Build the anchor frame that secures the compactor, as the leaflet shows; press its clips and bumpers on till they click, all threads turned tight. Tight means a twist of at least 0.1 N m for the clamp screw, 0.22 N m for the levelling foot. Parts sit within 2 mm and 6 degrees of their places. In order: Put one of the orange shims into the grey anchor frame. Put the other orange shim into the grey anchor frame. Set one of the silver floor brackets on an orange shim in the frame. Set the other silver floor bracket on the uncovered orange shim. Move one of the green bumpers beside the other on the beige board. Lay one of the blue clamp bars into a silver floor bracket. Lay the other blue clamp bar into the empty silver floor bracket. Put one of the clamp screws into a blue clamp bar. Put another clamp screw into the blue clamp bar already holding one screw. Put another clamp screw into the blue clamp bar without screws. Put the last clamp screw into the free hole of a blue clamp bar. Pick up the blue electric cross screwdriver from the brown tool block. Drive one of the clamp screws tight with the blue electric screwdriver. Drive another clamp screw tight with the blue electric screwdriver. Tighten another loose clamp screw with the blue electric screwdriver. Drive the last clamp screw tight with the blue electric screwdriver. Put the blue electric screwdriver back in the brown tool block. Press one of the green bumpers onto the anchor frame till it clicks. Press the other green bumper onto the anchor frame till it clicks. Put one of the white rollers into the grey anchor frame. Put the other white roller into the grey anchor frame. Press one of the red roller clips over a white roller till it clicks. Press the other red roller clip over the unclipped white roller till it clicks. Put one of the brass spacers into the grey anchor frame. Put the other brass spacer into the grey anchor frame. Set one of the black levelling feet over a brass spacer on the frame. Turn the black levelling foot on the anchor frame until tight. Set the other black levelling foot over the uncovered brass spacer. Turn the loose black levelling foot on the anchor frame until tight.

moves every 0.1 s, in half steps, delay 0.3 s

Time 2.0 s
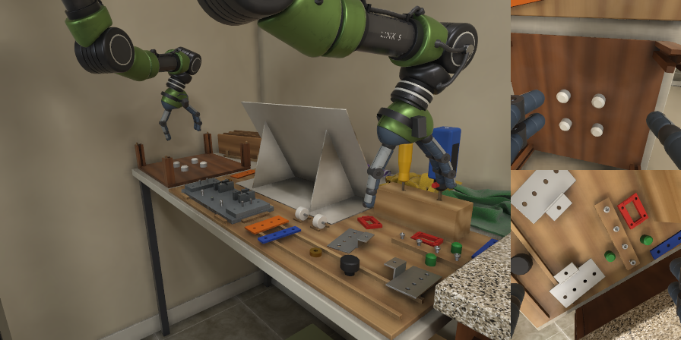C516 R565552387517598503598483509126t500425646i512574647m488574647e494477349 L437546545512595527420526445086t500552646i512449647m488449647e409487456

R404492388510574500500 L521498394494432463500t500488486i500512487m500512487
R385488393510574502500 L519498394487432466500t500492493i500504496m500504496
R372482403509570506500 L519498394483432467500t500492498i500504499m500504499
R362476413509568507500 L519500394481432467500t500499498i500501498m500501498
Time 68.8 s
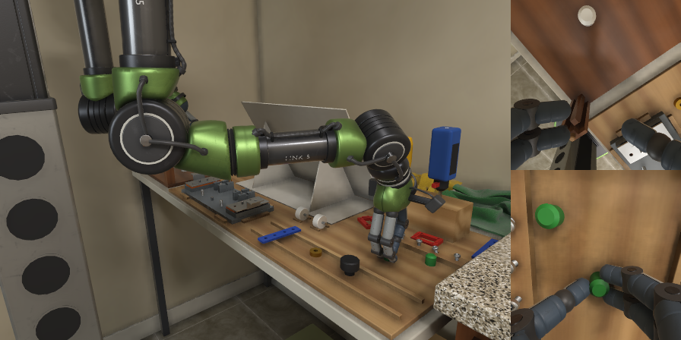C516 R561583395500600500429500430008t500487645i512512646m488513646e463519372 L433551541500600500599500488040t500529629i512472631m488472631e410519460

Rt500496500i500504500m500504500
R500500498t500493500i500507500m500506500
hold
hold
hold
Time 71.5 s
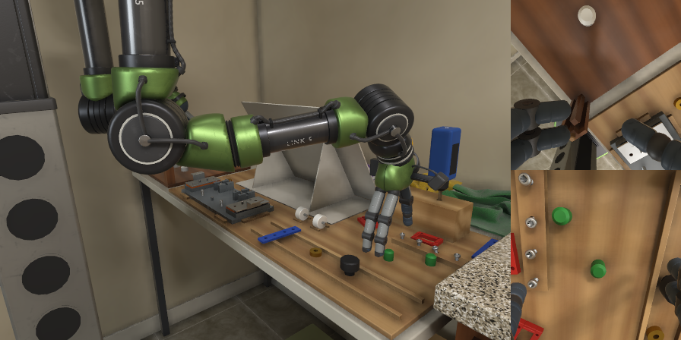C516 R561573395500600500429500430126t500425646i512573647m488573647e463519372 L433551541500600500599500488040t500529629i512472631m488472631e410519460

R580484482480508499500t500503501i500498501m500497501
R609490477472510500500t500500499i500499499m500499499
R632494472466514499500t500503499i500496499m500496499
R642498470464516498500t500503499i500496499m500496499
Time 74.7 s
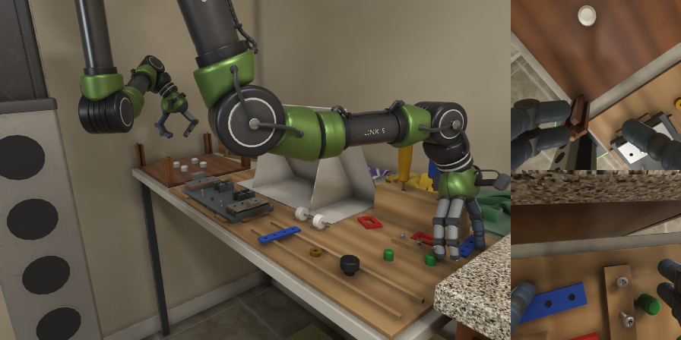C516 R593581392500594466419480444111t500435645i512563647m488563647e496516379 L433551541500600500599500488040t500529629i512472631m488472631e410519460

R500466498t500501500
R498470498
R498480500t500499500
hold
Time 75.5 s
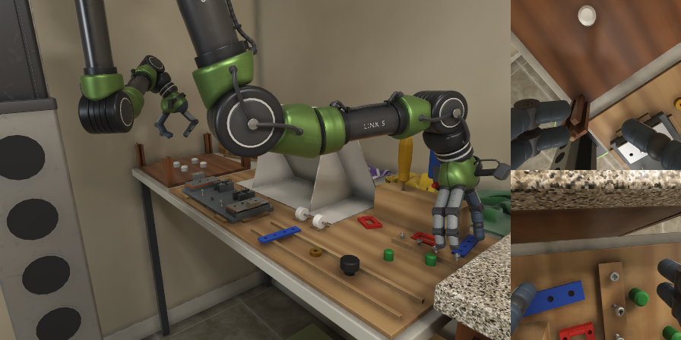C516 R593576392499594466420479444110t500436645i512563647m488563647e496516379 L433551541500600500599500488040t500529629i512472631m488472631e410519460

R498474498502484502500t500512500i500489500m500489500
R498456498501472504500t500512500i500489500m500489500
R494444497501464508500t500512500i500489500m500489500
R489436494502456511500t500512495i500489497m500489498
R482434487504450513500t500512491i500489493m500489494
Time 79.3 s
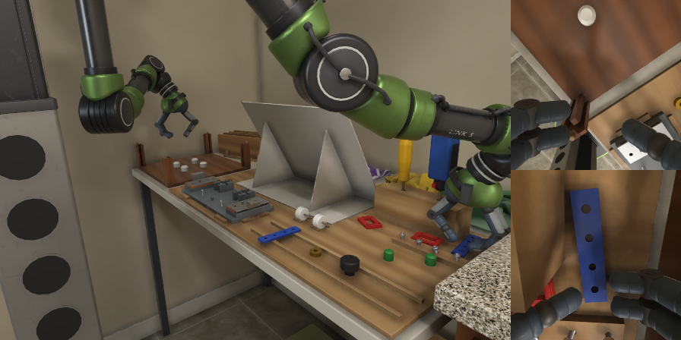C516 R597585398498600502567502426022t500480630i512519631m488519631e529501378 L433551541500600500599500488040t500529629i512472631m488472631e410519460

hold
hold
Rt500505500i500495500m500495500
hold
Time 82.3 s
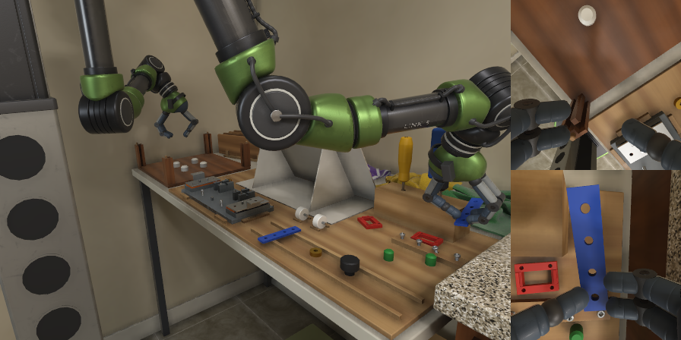C516 R593566396532595503564481426012t500486629i512515631m488515631e498516375 L433551541500600500599500488040t500529629i512472631m488472631e410519460

R352498452
R355498509500500500500
R366498566506498503500
R380500607511498506500
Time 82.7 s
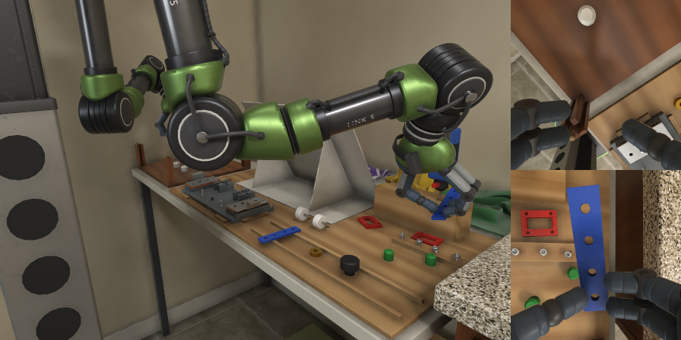C516 R570561382539592500562474426012t500486629i512515631m488515631e474519373 L433551541500600500599500488040t500529629i512472631m488472631e410519460

R391500627515496510500
R398500634516496517500
R401498638514496525500
R401498638511498532500
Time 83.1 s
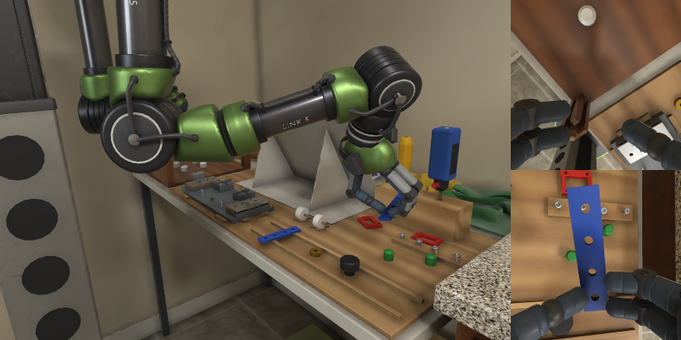C516 R552561392537593503563477426012t500486629i512515631m488515631e456518372 L433551541500600500599500488040t500529629i512472631m488472631e410519460

R401498640504498537500
R403498641500498540500
R402498645494500538500i500490494m500491496
R402500645490500535500
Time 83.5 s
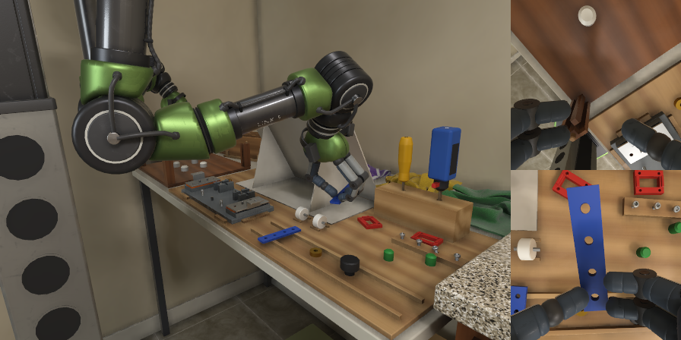C516 R536561414525596509566490426012t500486629i512515631m488515631e454517366 L433551541500600500599500488040t500529629i512472631m488472631e410519460

R400500644490500527500
R398500644491500521500
R396498644494500513500
R396498644
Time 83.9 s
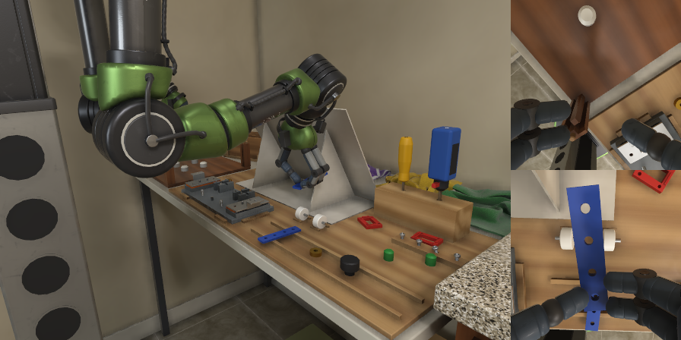C516 R520561436506600505567500426012t500486629i512515631m488515631e465519366 L433551541500600500599500488040t500529629i512472631m488472631e410519460

R396498644
R398498644
R398498644
R398496644502500500500
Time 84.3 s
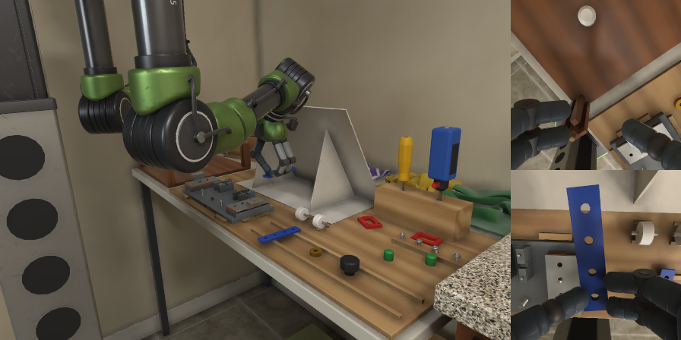C516 R504561458499600501567501426012t500486629i512515631m488515631e473519373 L433551541500600500599500488040t500529629i512472631m488472631e410519460

R396496644
R396496644
R398498644
R401498640
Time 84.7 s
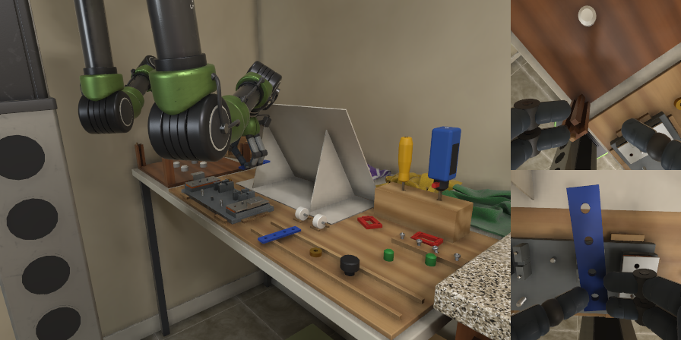C516 R489561480499600500567501426012t500486629i512515631m488515631e476518387 L433551541500600500599500488040t500529629i512472631m488472631e410519460

R414504622
R432512595
R456514560
hold
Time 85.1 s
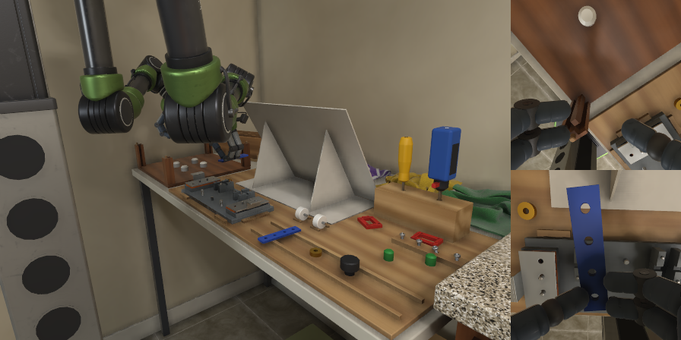C516 R473561502499600500567501426012t500486629i512515631m488515631e476514405 L433551541500600500599500488040t500529629i512472631m488472631e410519460

hold
hold
hold
hold
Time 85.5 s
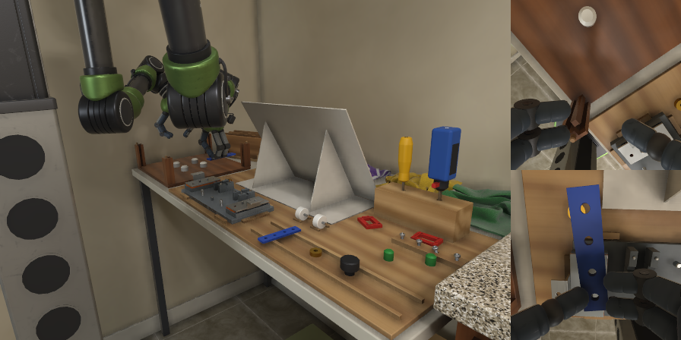C516 R466563512499600501567501426012t500486629i512515631m488515631e474511412 L433551541500600500599500488040t500529629i512472631m488472631e410519460

B499501500
B492504500
B479511500
B465519500
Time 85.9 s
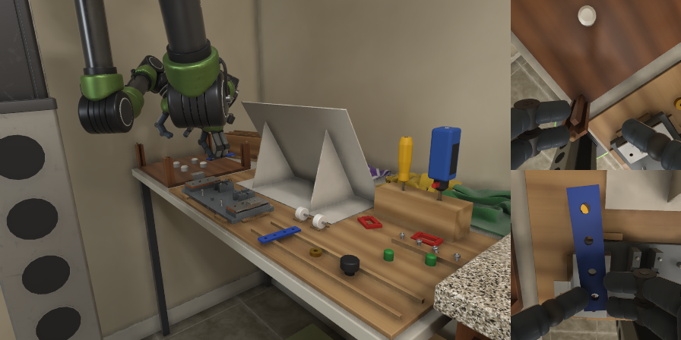C516 R466563512499600501567502426012t500486629i512515631m488515631e474511412 L433551541500600500599500488040t500529629i512472631m488472631e410519460

B455525501
B448528501
B446529501
B448528501
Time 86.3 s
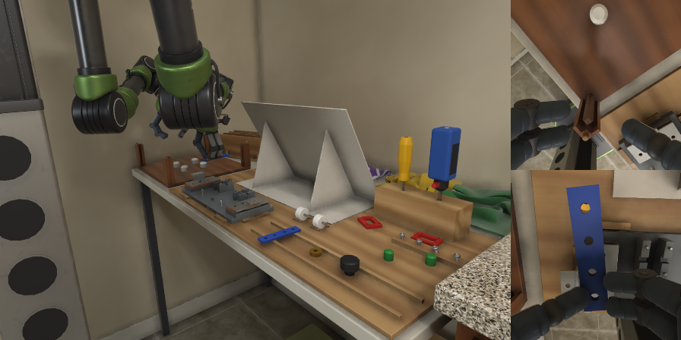C516 R456563511498600501567502426012t500486629i512515631m488515631e460511410 L423551540499600500599501488040t500529629i512472631m488472631e396519459

B456524501
B467518500
B480511500
hold
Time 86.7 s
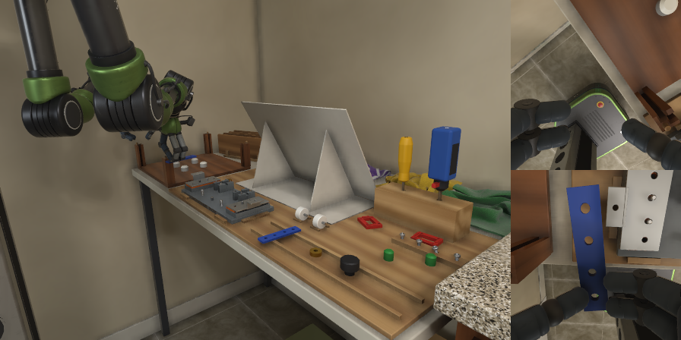C516 R429563509499600501568501426012t500486629i512515631m488515631e437511408 L396551537500600500599500489040t500529629i512472631m488472631e372519456

hold
hold
hold
hold
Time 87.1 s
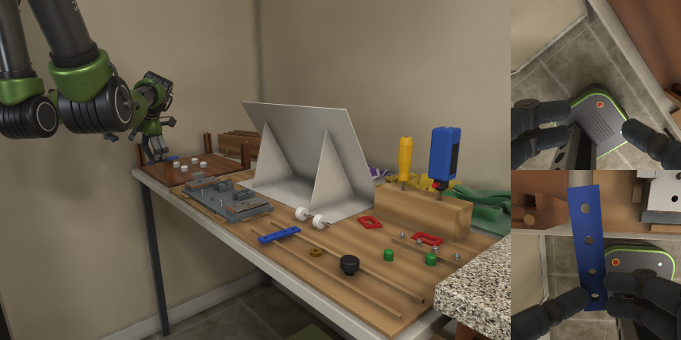C516 R421563508499600501568501426012t500486629i512515631m488515631e431511408 L388551536500600500599500489040t500529629i512472631m488472631e366519455

hold
hold
hold
hold
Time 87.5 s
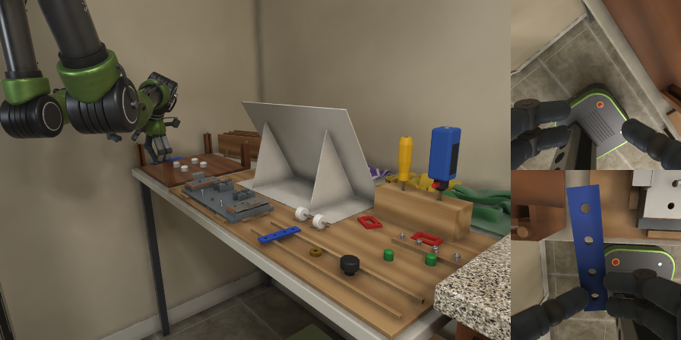C516 R422563508499600501568502426012t500486629i512515631m488515631e431511408 L389551537500600500599500488040t500529629i512472631m488472631e367519456

R528504492500502500500i500489494m500492497
R555508486500506500500
R593514478500512500500
R620520472500516500500
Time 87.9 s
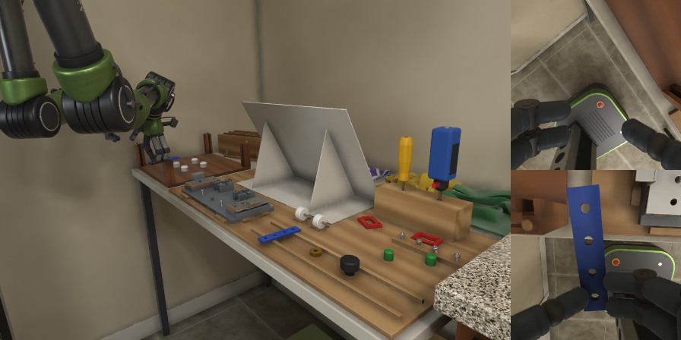C516 R422563508499600501568502426012t500486629i512515631m488515631e431511408 L389551536500600500599500489040t500529629i512472631m488472631e366519456

R635530469500518500500
R631538468500518500500
R597544477
R557546485500508498500
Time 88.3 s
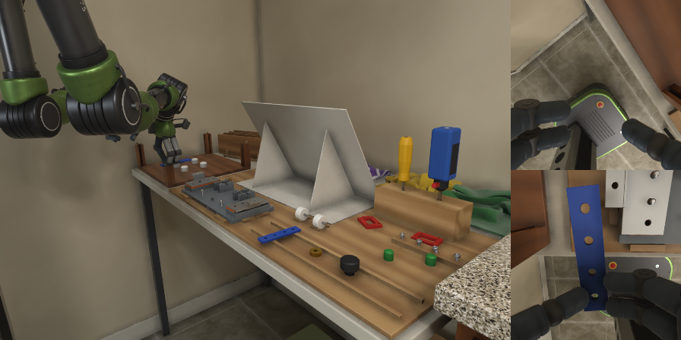C516 R436566505499600501563502422012t500486629i512515631m488515631e436512405 L389551536500600500599500489040t500529629i512472631m488472631e366519456

R524534492500504498500
hold
R503506496
hold
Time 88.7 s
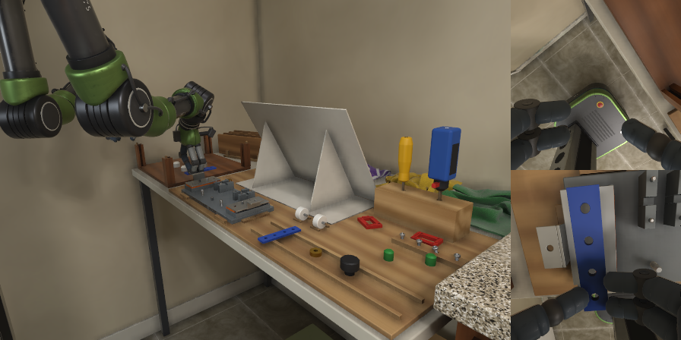C516 R451573502499600501558502418012t500486629i512515631m488515631e439512404 L389551536500600500599500489040t500529629i512472631m488472631e366519456

hold
hold
hold
hold
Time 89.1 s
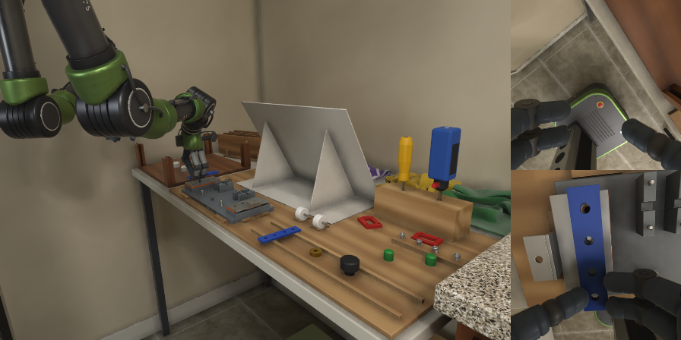C516 R451575502499600501557501418012t500486629i512515631m488515631e439512404 L389551536500600500599500489040t500529629i512472631m488472631e366519456

R498498500
R498500500502500500500
R498504500
R498510498
R498512498
R498514498
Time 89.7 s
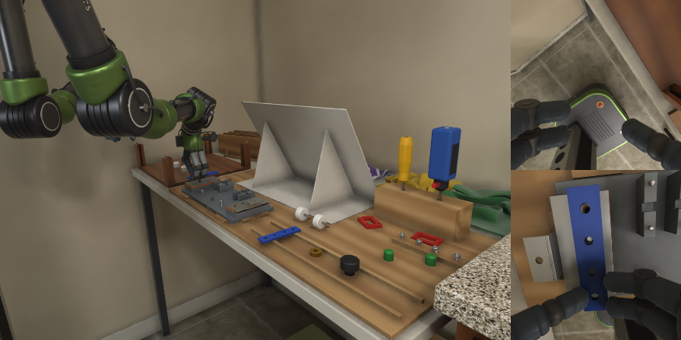C516 R451575502499600502557502418012t500486629i512515631m488515631e439512404 L389551536500600500599500489040t500529629i512472631m488472631e366519456

R500512498
R500512498
R500512498
R500498498
